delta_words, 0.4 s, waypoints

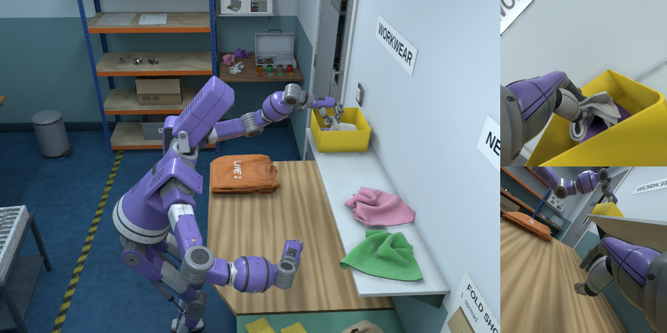R 164 1199 1185, 17 82 55, 24 -57 78, 34, tips 15 23 124, 21 71 125, 4 71 125, -13 71 122. L 366 874 1649, 50 86 3, -86 50 -4, 3, tips 18 -37 125, 23 -55 127, 9 -54 127, -13 -78 122. Base. Camera 2141, 0 56 83, 100 -1 0

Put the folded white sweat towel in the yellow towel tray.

R right 0 open 1t500500500i500501500m501500501r500499500 L left 5 down 4 tipleft 5 close 3t503458476i496529485m496515491r500500500 B499500500
